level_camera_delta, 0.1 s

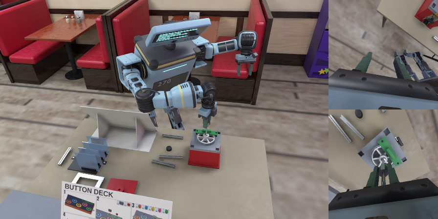R 187 835 1012, 0 100 1, 59 -1 80, 24. L 463 729 1363, 1 99 -17, -100 0 -10, 62. Base. Camera 1074, -3 58 81, 100 5 0

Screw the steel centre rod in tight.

R500500500500500500476 L500500500 B500500500
